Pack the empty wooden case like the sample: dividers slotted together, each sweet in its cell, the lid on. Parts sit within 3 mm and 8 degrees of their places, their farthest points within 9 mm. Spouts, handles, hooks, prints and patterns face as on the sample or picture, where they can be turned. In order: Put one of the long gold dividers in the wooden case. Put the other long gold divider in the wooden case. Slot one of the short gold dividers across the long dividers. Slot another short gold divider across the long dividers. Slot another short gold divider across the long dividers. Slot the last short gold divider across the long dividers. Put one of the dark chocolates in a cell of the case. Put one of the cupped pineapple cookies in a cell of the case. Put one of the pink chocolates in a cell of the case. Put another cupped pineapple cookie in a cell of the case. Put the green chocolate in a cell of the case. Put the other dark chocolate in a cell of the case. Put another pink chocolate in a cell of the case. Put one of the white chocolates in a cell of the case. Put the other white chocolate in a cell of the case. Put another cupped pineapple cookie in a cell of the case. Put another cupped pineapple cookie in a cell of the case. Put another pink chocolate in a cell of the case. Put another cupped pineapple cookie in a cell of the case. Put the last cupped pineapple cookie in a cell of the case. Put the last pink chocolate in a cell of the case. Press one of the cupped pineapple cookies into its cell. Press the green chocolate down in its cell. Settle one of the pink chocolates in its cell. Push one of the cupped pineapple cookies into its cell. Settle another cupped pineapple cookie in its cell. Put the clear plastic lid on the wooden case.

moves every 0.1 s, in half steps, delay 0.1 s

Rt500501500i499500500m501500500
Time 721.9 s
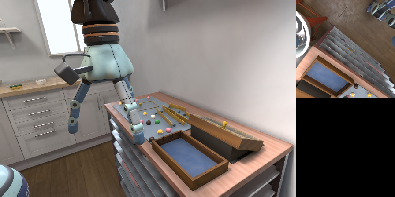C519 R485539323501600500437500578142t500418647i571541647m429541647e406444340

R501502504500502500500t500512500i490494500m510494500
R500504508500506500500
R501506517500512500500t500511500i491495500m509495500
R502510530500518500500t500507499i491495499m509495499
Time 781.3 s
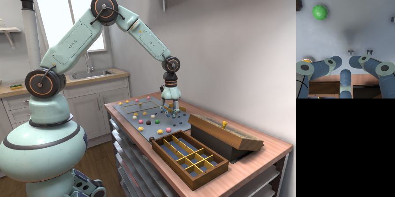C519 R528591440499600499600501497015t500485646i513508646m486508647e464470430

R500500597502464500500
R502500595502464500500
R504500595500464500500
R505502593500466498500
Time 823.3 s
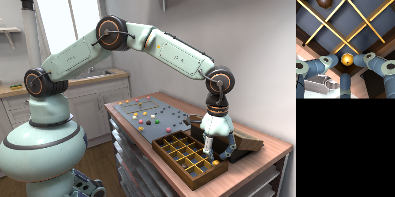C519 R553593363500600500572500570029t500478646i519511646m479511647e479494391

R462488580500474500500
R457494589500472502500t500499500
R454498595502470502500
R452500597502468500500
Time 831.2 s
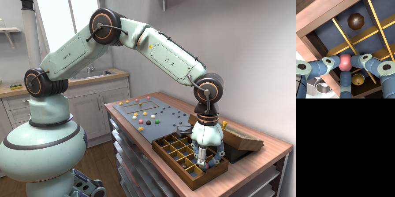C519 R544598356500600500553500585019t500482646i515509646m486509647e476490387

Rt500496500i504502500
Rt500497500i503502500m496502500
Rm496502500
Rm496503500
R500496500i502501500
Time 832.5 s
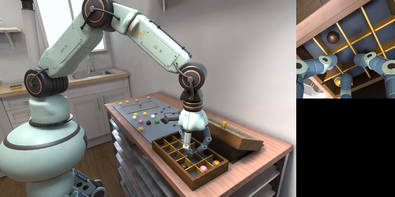C519 R533591371501600500555500583031t500477646i520512646m480512647e467473398

R437500585
R435500587502504502500
R435500585502504500500
R435500585500504500500
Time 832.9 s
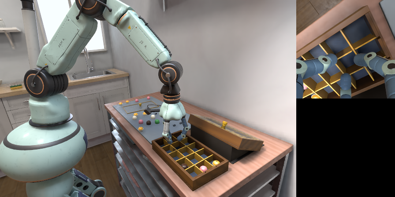C519 R520591388500600500557500582031t500477646i520512646m480512647e462466406

R435500585500504502500
R437498583
R437498585502504500500
R437502585502504500500
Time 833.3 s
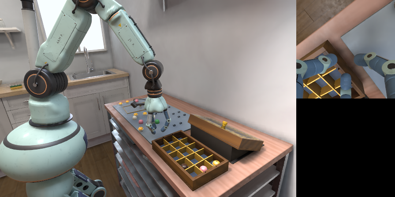C519 R506590406500600499560500580031t500477646i520512646m480512647e454459415

R438504581500504502500
R442508575
R454514561502502500500
R467520542
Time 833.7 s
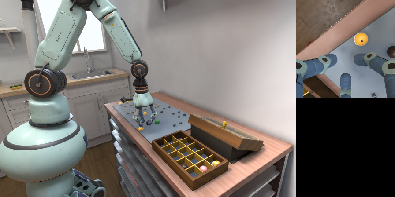C519 R491592426500600499562500579031t500477646i520512646m480512647e447454425

R483520522
R495516509
hold
hold
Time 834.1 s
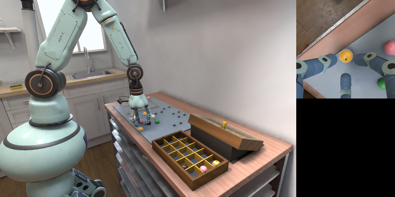C519 R488596431500600500562500578031t500477646i520512646m480512647e448456426

hold
R500508500
R500516500
R500522500
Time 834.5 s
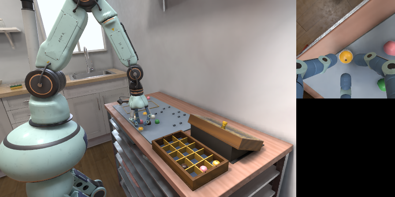C519 R487596430500600500562500578031t500477646i520512646m480512647e449456427

R500524500
R500522500
R502514500
R500506500
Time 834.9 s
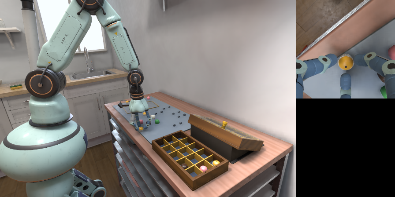C519 R488601431500600500562500578031t500477646i520512646m480512647e453459427

hold
hold
hold
Rt500504501i497498501m505497500
hold
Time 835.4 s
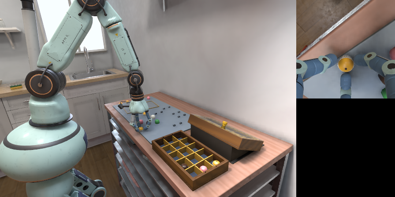C519 R488602431500600500562500578031t500477646i520512646m480512647e453459427

Rt500504500i496498500
Rt500506500i495497500m505497500
Rt500506500i495497500m505497500
Rt500501499i499499499m502499499
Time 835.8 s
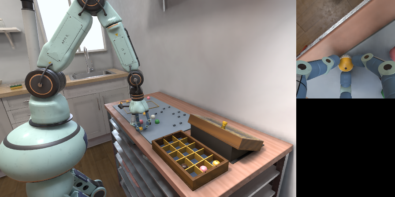C519 R488602430500600500562500578020t500482648i516509648m485509648e453459427

Rt500503497i494497496m506496496
Rt500506496i491495494m509494494
Rm509495495
Ri492496496m508496496
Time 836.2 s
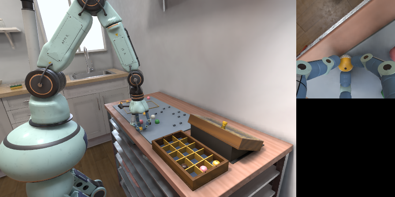C519 R488602431500600500562500578019t500482646i515509646m486508646e453459427

hold
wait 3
R500494500
R500486500
R502472496
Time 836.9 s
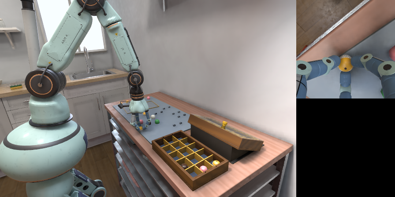C519 R488600431500600500562500578019t500482646i515509646m486508646e452458427

R505456489500498500500
R516452472500496500500
R530462449500492500500
R543476427500490500500i493495497
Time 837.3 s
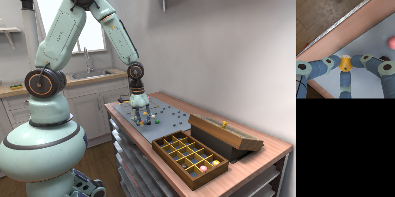C519 R491591424500600500560499580019t500482646i515509646m486508646e446454423

R549488413500488500500
R552496408500488500500
R554500406498488500500
R554500406498486500500
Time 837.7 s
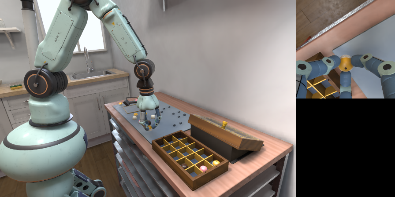C519 R503590404500600501552499585019t500482646i516509646m486508646e452457414

R554502408498486500500
R554502406498488500500
R554500406500488500500
R552500408500488500500
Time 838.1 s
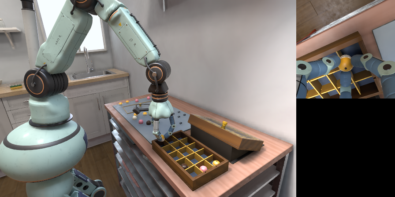C519 R513590386500600500544500590019t500482646i516509646m486508646e457462406

R552500406498488500500
R554502406498486498500
R554502408498486498500
R549506417498490500500
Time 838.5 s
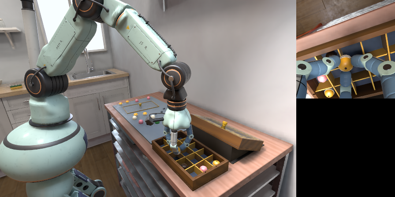C519 R525590365500600501535500594019t500482646i516509646m486508646e464470395

R541510428500492500500
R528514449500494498500
R516516470
R507512489
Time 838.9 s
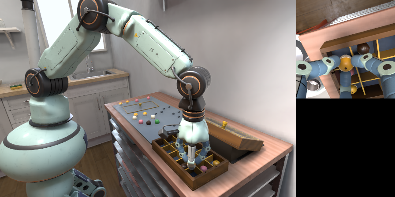C519 R533592351500600501529499596019t500482646i516509646m486508646e469480386

R502504496498500500500
hold
R500500500
hold
R502504500
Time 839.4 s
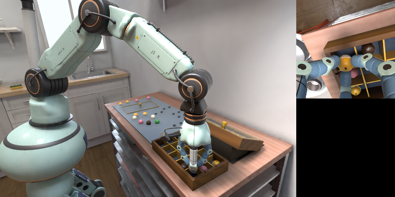C519 R533593350500600500529500596019t500482646i516509646m486508646e470482385

R504512500
R504516500
R502512500
R500508500
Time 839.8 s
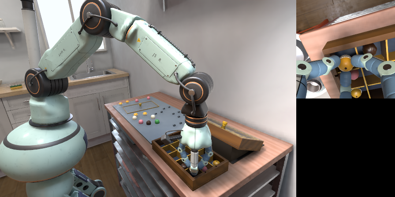C519 R534596350500600500529500596019t500482646i516509646m486508646e471484385

hold
R500502500
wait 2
Rt500503499i496498498m504498498
Rt500499500i499500500m501500500
Rt500498500i502501500m498501500
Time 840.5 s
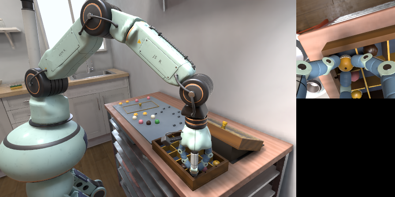C519 R534596350500600500529500596019t500482646i516509646m486508646e471484385

Rt500496500i504502500m496502500
Rt500496500
hold
Rt500496501
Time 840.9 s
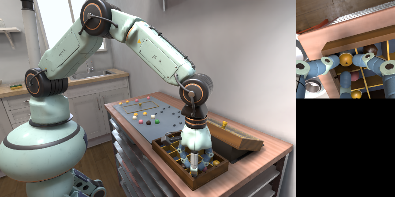C519 R534596351500600500529500596026t500480646i519511646m482510647e471484385

Rt500496501
R500496500t500495501
R500488500
R497480508t500496501
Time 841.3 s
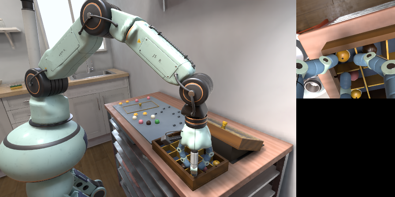C519 R534596351500600500529500596028t500477646i520511646m482511647e471484385

R493476523t500499501m498501500
R488480547500502500500t500501500
R483486570500504500500t500502500
R479492588500504500500i500501500
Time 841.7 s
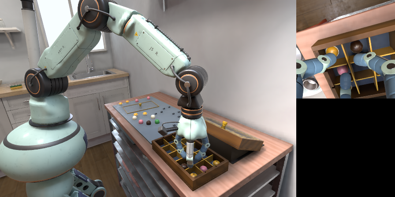C519 R532591358500600500531500595031t500476647i520511646m480511647e469479389

R476496596500504500500
R476500598500504502500
R475500602502504502500
R476500600502504500500
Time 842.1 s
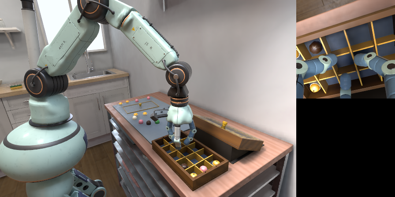C519 R527591379500600499533501594031t500477647i520512647m480512647e466471400

R476500600500504500500
R474500600500504500500
R474500600502504500500
R476498600502504500500
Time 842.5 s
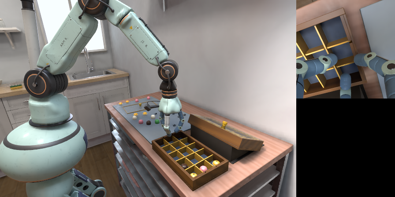C519 R520591404500600499537500593031t500477647i520512647m480512647e461465414

R476500600502504500500
R476500600500506500500
R476500600
R475500602502504500500
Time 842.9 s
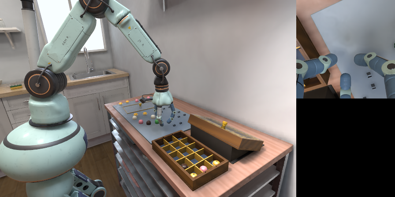C519 R515591424500600499540501592031t500477647i520512647m480512647e458463421

R476504598502504500500
R479510588502504500500
R483516572
R488520549
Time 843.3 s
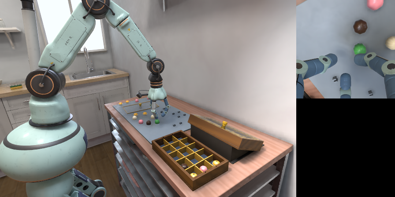C519 R510593446500600500543500590031t500477647i520512647m480512647e456463433

R493522525
R499516510500500500500
R500506502
hold
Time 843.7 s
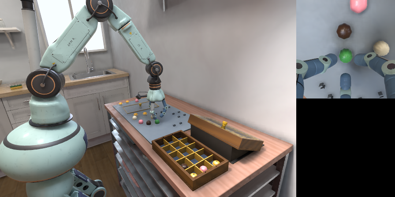C519 R509596450500600500543500590031t500477647i520512647m480512647e457465435

hold
hold
R500508500
R500516500
R500522500
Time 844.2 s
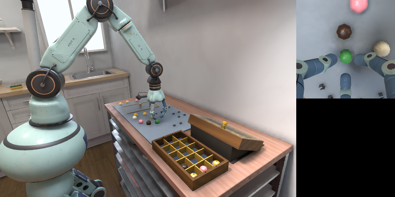C519 R509597449500600500543500590031t500477647i520512647m480512647e458465435

R502522500
R500520500
R500512500
R500506500
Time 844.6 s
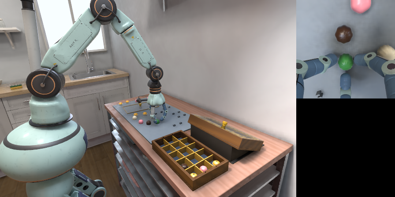C519 R509601449500600500543500590031t500477647i520512647m480512647e460468436

hold
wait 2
Rt500505500i496497500m504498500
hold
Rt500505500i496497500m504498500
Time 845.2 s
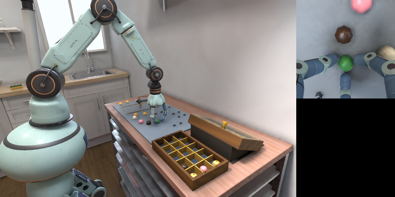C519 R509602449500600500543500590027t500479647i519511647m481511647e461468436

Rt500505500i496497500m505497500
Rt500505500i496498500
Rt500501500i498499500m505497500
Rt500503498i496498498m504498498
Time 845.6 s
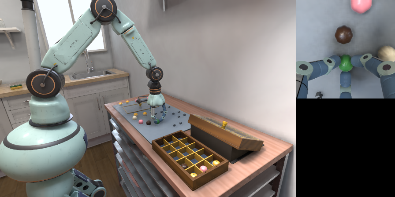C519 R509602449500600500543500590019t500483647i515509647m485509648e461468436

Rt500506496i492495495m508496495
hold
Rm507496496
Rt500506498
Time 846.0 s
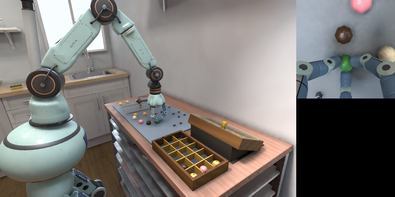C519 R509602449500600500543500590017t500484646i515508646m486509646e461468436

Ri493496497
hold
hold
R500494500
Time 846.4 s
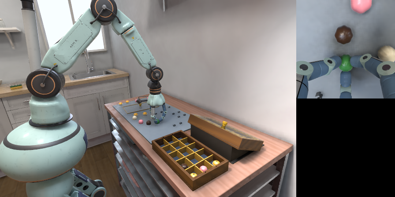C519 R509602449500600500543500590017t500484646i515508646m486509646e461468436

R500486500
R500472496
R503458490
R509454473500498500500
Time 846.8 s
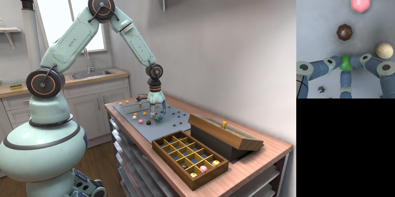C519 R509597449500600500543500590017t500484646i515508646m486509646e459466435

R517462448500496500500
R523474424500496500500
R529488411500496502500
R532494401500494502500
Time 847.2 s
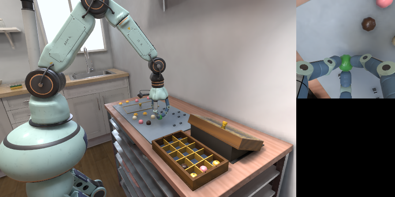C519 R513590436500600500540500592017t500484646i515508646m486509646e456462429

R533500399500494500500
R532500401500494498500
R533500399498494500500
R533500399498494500500
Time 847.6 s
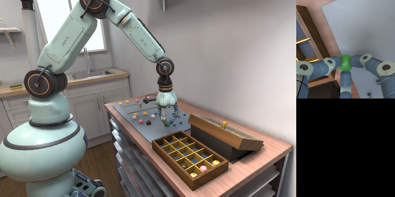C519 R521589411500600500535500594017t500484646i515508646m486509646e461465416

R532500401500494500500
R530502403500494500500
R532502401498494500500
R529504411498496500500
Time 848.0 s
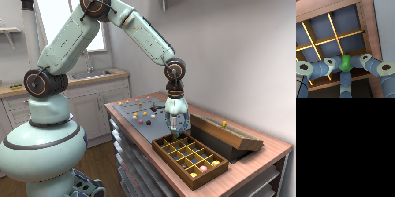C519 R528590392500600501531499595017t500484646i515508646m486509646e464468408

R523510426
R516514450500498498500
R510514471
R504512486
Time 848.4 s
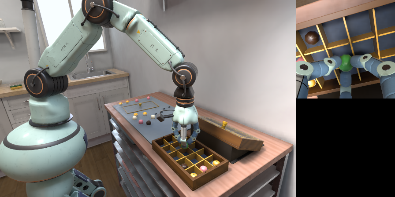C519 R532592377500600501529499596017t500484646i515508646m486509646e468474400

R500506496498500500500
hold
R500500502
hold
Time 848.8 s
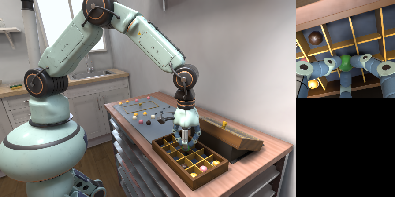C519 R533593376500600500529500596017t500484646i515508646m486509646e469475399

hold
R500510502
R502520502
R502522502
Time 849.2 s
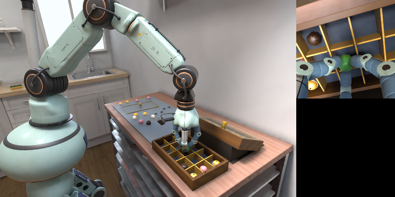C519 R533595377500600500529500596017t500484646i515508646m486509646e470476399

R500518500
hold
hold
R500500500i493495496m506495497
